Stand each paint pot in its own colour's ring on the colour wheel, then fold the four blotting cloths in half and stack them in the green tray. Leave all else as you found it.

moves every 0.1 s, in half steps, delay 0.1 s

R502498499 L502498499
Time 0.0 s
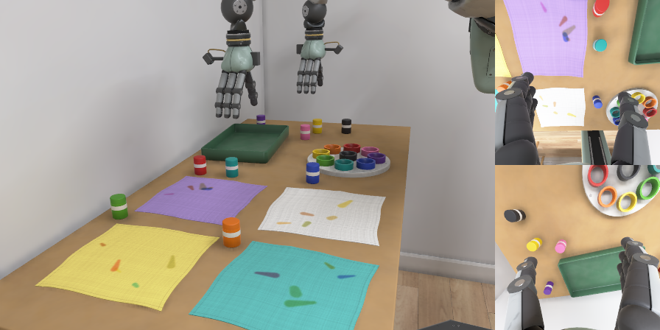C519 R552557616500600500455500410126t500425645i523574647m500574647r477574647e624464627 L494554525500600500544500590126t500576645i523426647m500426647r477426647e540462467

R508500506t500503500i500496500m500496500r500496500
R520502514t500507500i500493500m500493500r500493500
R535506528t500510500i500491500m500491500r500491500
R548510543t500510500i500490500m500490500r500490500 L504498499
R558512554t500509500i500490500m500490500r500490500
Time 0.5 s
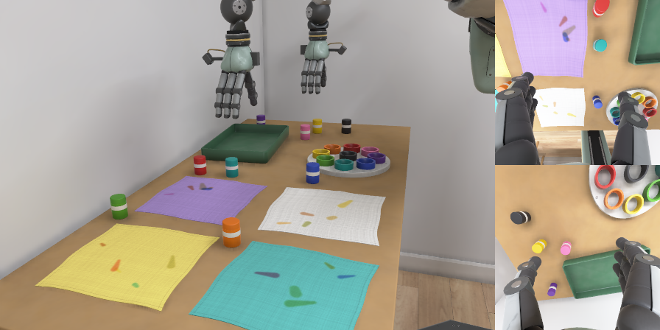C519 R558559623499600500455500410111t500435646i523563647m500563647r477563647e630465631 L494554525500600500544500590126t500576645i523426647m500426647r477426647e540462467

R567514560t500507499i500490499m500490499r500490499
R569516561t500506499i500489499m500489499r500489499e556510529
R568516564t500506500i500489500m500489500r500489500e555508526
R565516560t500507499i500489500m500489500r500489500
R567520560t500508499i500494500m500494500r500494500
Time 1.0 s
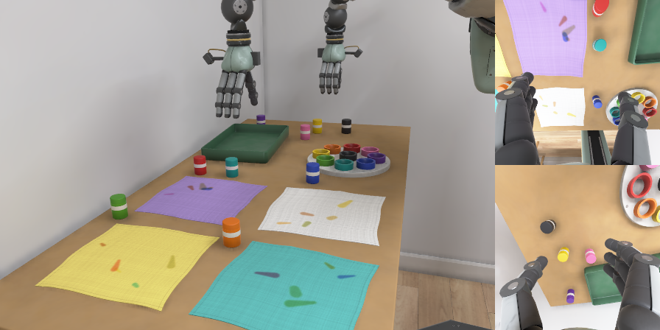C519 R576564640499600500455499410085t500444645i523547647m500547647r477547647e647468640 L494554525500600500544500590126t500576645i523426647m500426647r477426647e540462467

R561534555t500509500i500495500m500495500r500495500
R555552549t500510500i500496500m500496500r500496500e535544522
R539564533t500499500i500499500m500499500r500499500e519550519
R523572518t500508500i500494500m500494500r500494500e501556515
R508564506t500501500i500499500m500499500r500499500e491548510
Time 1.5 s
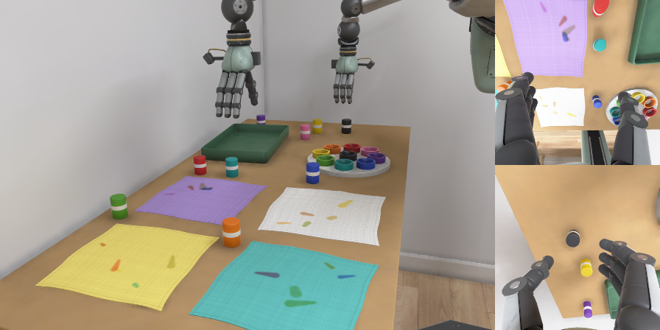C519 R588579651500600500456500410071t500452645i523541646m500541646r477541646e657480646 L494554525500600500544500590126t500576645i523426647m500426647r477426647e540462467

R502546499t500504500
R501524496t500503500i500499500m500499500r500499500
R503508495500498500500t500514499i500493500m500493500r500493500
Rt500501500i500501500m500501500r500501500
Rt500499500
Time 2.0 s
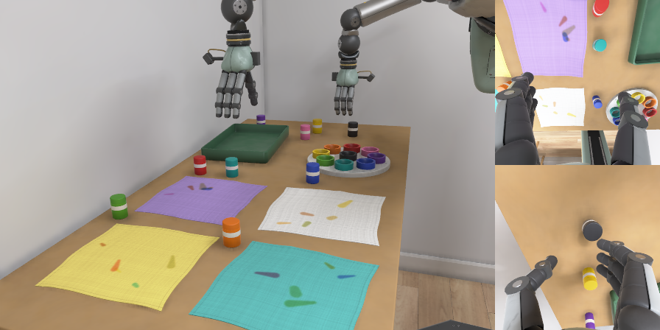C519 R588586651500600500456500410058t500461645i523537647m500537647r477537647e656484646 L494554525500600500544500590126t500576645i523426647m500426647r477426647e540462467

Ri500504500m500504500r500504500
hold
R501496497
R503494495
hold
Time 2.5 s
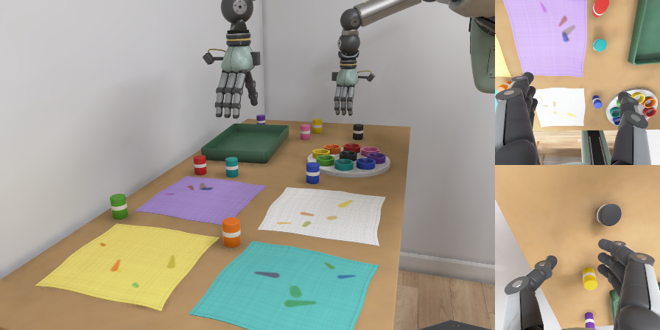C519 R588585651500600500456500410065t500458645i523540646m500540646r477540646e656484646 L494554525500600500544500590126t500576645i523426647m500426647r477426647e540462467

hold
hold
R503498490
R506498479
R510498467
R513498458
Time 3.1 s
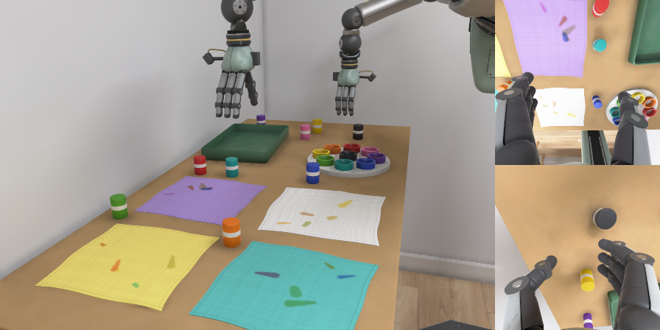C519 R589585647500600500456500410065t500458645i523540646m500540646r477540646e657484647 L494554525500600500544500590126t500576645i523426647m500426647r477426647e540462467

R515498451
R514498449
R514502449
R513508451
R512520460
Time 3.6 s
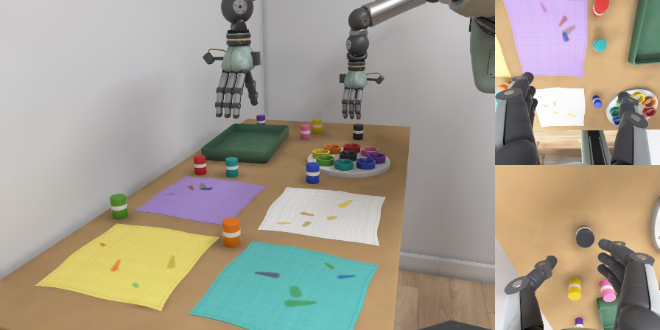C519 R593586635500600500456500410065t500458645i523540646m500540646r477540646e659485647 L494554525500600500544500590126t500576645i523426647m500426647r477426647e540462467

R509534471
R505542484e484530501
R502542493
R501534497
R501522497
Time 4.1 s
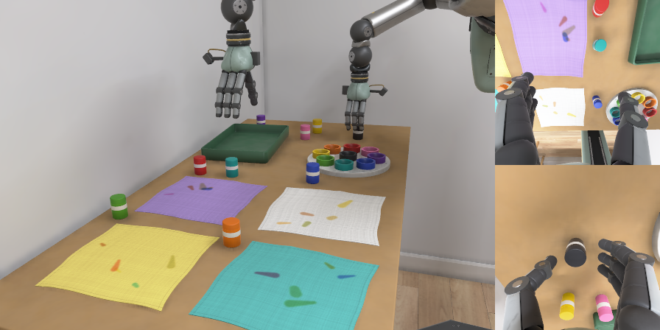C519 R594597631500600500456500410065t500458645i523540646m500540646r477540646e657490647 L494554525500600500544500590126t500576645i523426647m500426647r477426647e540462467

R501510497
Re498510501
hold
hold
R502498499t500502500i500498500m500498500r500498500
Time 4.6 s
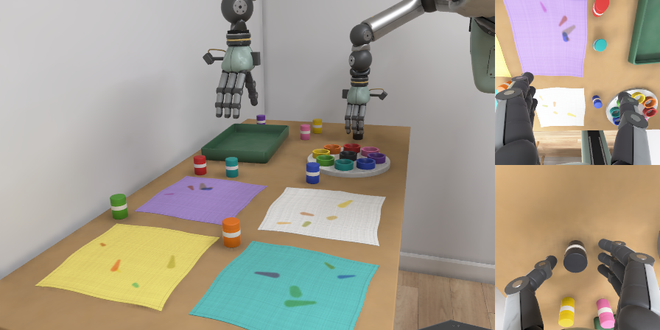C519 R594598631500600500456500410065t500458645i523540646m500540646r477540646e657492648 L494554525500600500544500590126t500576645i523426647m500426647r477426647e540462467

R503498501t500505500i500495500m500495500r500495500
Rt500509500i500491500m500491500r500491500
Rt500511500i500489500m500489500r500489500
Rt500512500i500489500m500489500r500489500
Rt500512500i500489500m500489500r500489500
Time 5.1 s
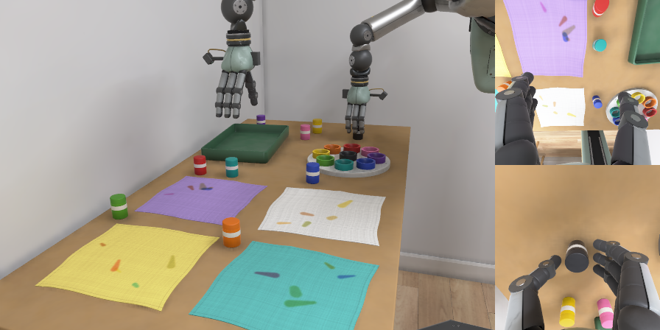C519 R594598631500600500456500410044t500468645i523529647m500529647r477529647e657492648 L494554525500600500544500590126t500576645i523426647m500426647r477426647e540462467

Rt500503500i500499500m500499500r500499500
Rt500507498i500496499m500496499r500496499
Rt500511497i500494499m500494499r500494499
Rt500513496i500492498m500492498r500492498
Rm500491498
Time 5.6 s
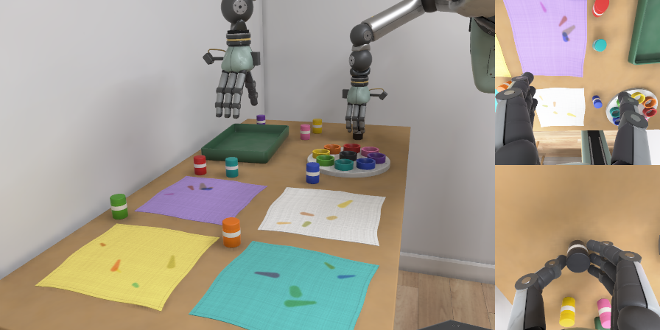C519 R594598631500600500456500410031t500477644i523520646m500526647r477520646e657492648 L494554525500600500544500590126t500576645i523426647m500426647r477426647e540462467

Rt500510497i500496499m500489497r500496499
Rt500509498m500487497
R502496499
R502488499i500498500m500486497r500499500
R501476497
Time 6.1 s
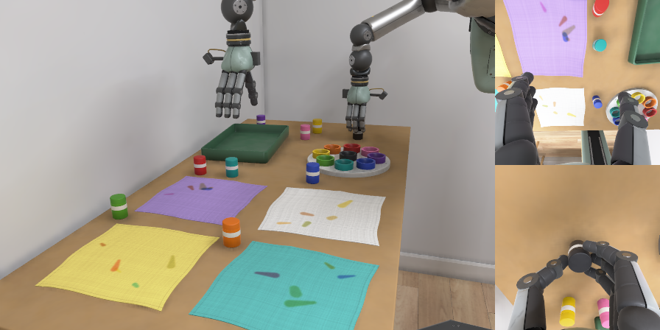C519 R594598632500600500456500410031t500478644i523517645m500526647r477516645e658492648 L494554525500600500544500590126t500576645i523426647m500426647r477426647e540462467

R501458496
R499444492t500508498i500499500m500489498
R494440475t500507498m500490498r500501501
R484444453t500506499i500500501
R477462432t500504499i500501500m500490498r500501501e454476488
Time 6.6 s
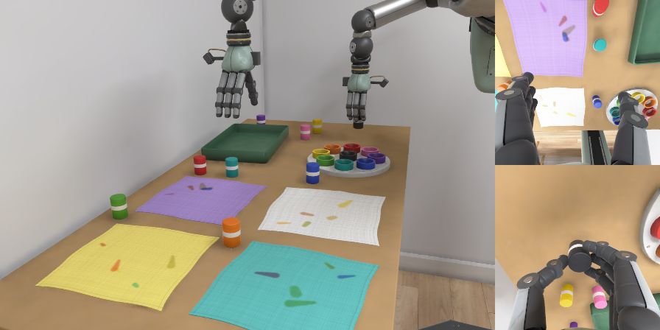C519 R592584627499600500456499410031t500478644i523517645m500527648r477517645e658487647 L494554525500600500544500590126t500576645i523426647m500426647r477426647e540462467

R473484420m500491498r500501500e438482485
R471494415t500502499i500502500m500492498r500502500e430488481
R473498414
R475500413
R473498414t500505499m500491498
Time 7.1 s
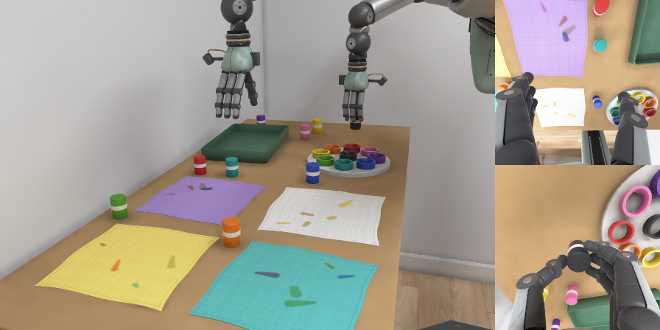C519 R585583605500600500456500410032t500476645i523519646m500526647r477519646e641484642 L494554525500600500544500590126t500576645i523426647m500426647r477426647e540462467

R471498415t500508498i500498500m500490497r500498500
R471498415t500509498m500489497e426496464
R473498414e426494457
R473498414t500507498m500491498
R474498416t500505499i500501500e430496450
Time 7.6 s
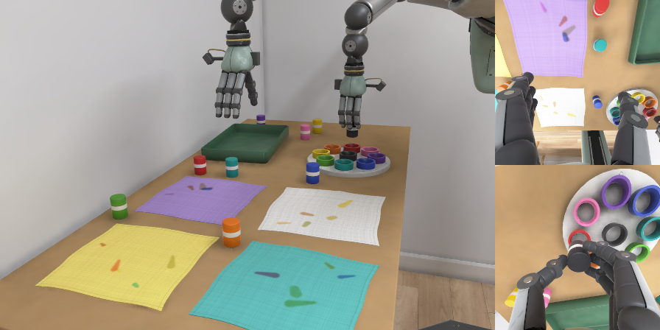C519 R577583582500600500456500410031t500477645i523517646m500526647r477517645e621483632 L494554525500600500544500590126t500576645i523426647m500426647r477426647e540462467

R473500420t500503499m500492498r500501500e435480444
R479506431t500502499i500502500r500502500e444486447
R483514444m500493498e453506455
R491520467m500492498e470516474
R497522486t500506499i500499500m500491498r500499500
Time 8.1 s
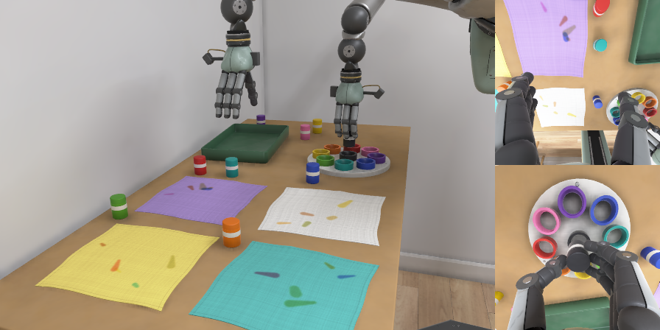C519 R571586565500600500456500410032t500475645i523519646m500525647r477519646e608482620 L494554525500600500544500590126t500576645i523426647m500426647r477426647e540462467

R501516497t500509498i500498500m500490498r500498500
Rt500510497m500490497
Rt500508498
Rt500506498m500491497
Rt500504499i500501500m500491498r500501500
Rt500503499m500492498
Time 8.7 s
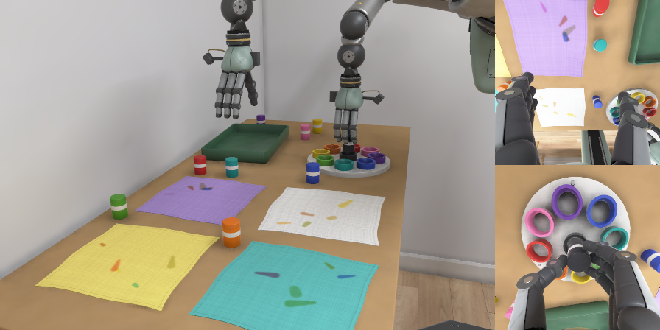C519 R571588565500600500456500410031t500477645i523517646m500526647r477517646e607483620 L494554525500600500544500590126t500576645i523426647m500426647r477426647e540462467

R503498501r500502500
R503498503i500501500
Rt500504499m500491498
Rt500506499i500499500m500490498r500499500
Rt500507498
hold
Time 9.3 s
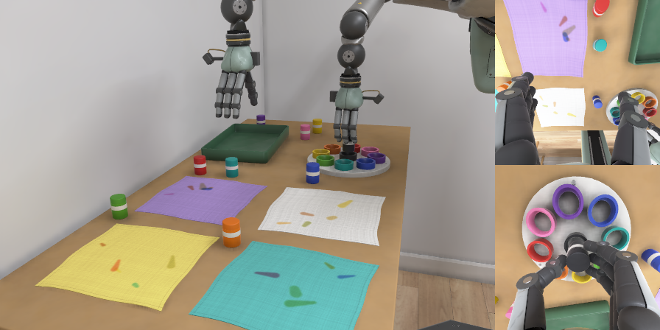C519 R571588565500600500456500410031t500476645i523518646m500525647r477518645e607483620 L494554525500600500544500590126t500576645i523426647m500426647r477426647e540462467

R502502499t500506498m500491497
R501506502t500505499i500501500m500492498
R499508504t500504499r500501500
R499508504
R501510502
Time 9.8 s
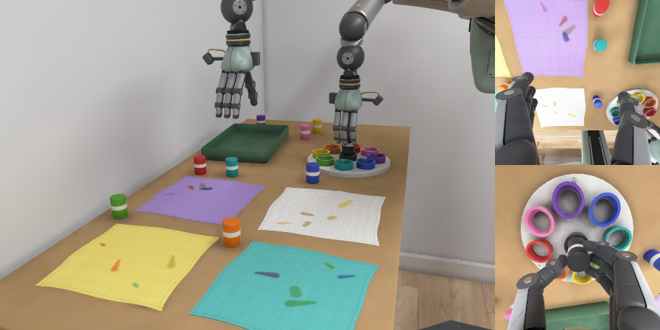C519 R571590566500600500456500410031t500476645i523518646m500525647r477518646e607484620 L494554525500600500544500590126t500576645i523426647m500426647r477426647e540462467

R502510499
R502508499m500491498
R502508499t500505499
R502510499
R502510499
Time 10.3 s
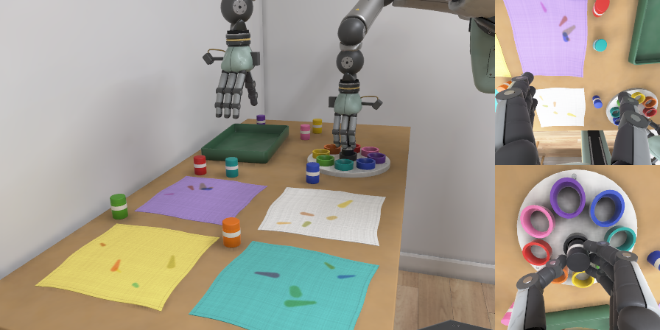C519 R570593566500600500456500410031t500476645i523518646m500525647r477518646e607487620 L494554525500600500544500590126t500576645i523426647m500426647r477426647e540462467

R503510501m500492498
R503510501
R502510499
R502498499
hold
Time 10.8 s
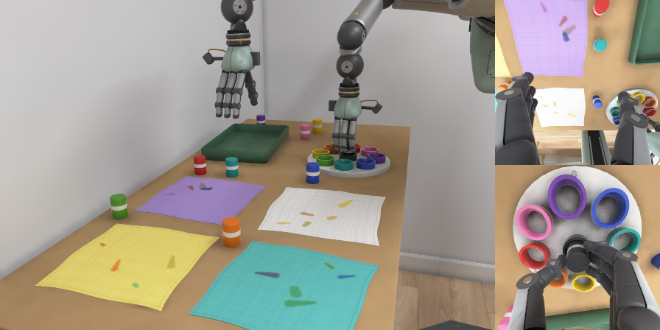C519 R570595566500600500456500410031t500476645i523518646m500524647r477518646e606488620 L494554525500600500544500590126t500576645i523426647m500426647r477426647e540462467

Rm500493498
hold
Rm500492498
hold
Rm500493498
Rt500502499m500496499
Rt500499500m500500501
Ri500501500m500501500r500501500
Rt500499500
Rt500499500i500502500m500501499r500502500
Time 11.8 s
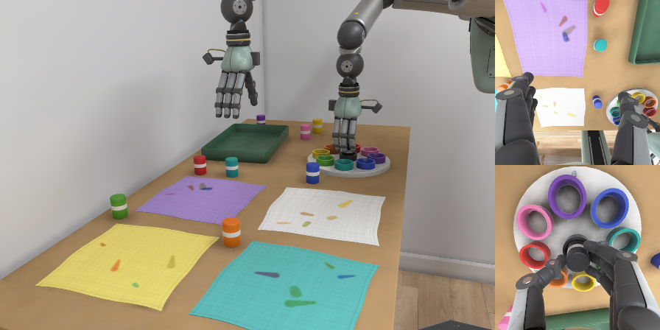C519 R570595566500600500456500410034t500474645i523519646m500526648r477519646e606488620 L494554525500600500544500590126t500576645i523426647m500426647r477426647e540462467

Rt500498500i500503500m500502500r500503500
Rt500495500i500507500m500505500r500507500
Rt500492500i500511501m500507500r500510501
Ri500511501m500506500r500510501
hold
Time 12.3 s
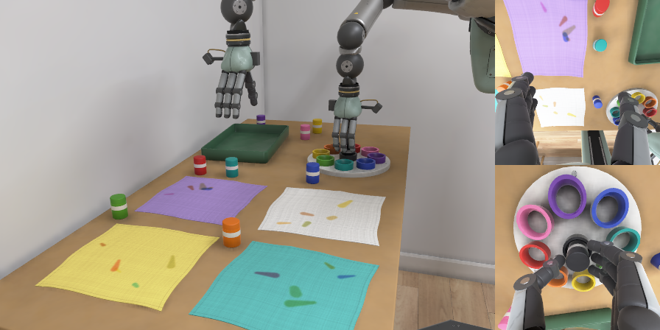C519 R570595566500600500456500410045t500469645i523527646m500532647r477527646e606488620 L494554525500600500544500590126t500576645i523426647m500426647r477426647e540462467

Rm500501499r500504500
hold
hold
R502498499m500499500
R502488499t500497499i500504500m500503500r500503500
R502472499t500494499i500507500m500506500r500506500
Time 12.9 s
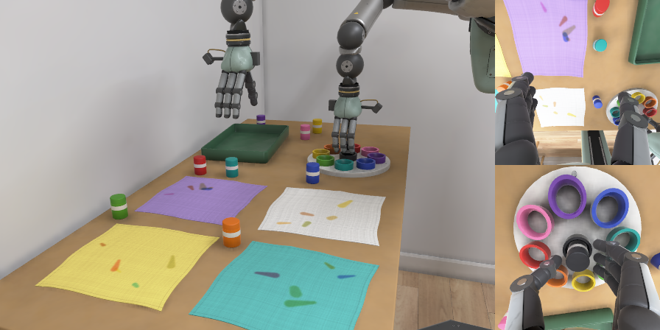C519 R570594566500600500456500410050t500465645i523533647m500533646r477533646e607487620 L494554525500600500544500590126t500576645i523426647m500426647r477426647e540462467

R501454502t500494500i500506500r500506500
R499444509
R491442530
R484448554t500499500
R477468575
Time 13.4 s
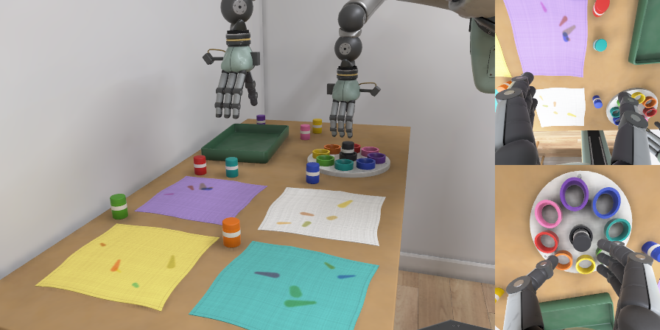C519 R568581572500600500456500410061t500460645i523539647m500539646r477539646e612480624 L494554525500600500544500590126t500576645i523426647m500426647r477426647e540462467

R473486587e531488523
R473498589
R473498589
R473498589
R473496589
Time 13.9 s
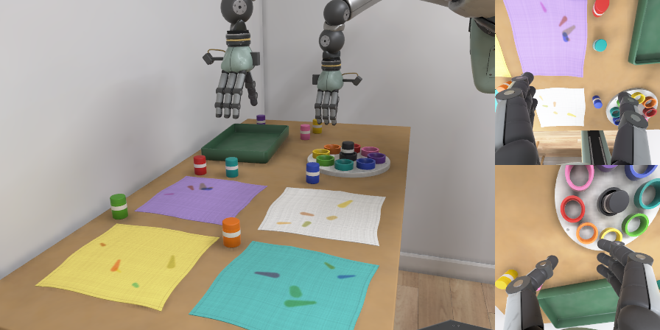C519 R560579596500600499456499410062t500460645i523539647m500539646r477539646e620478630 L494554525500600500544500590126t500576645i523426647m500426647r477426647e540462467

R474498591503502501500
R473498589
R473498587e492500494
R473496587
R471498588
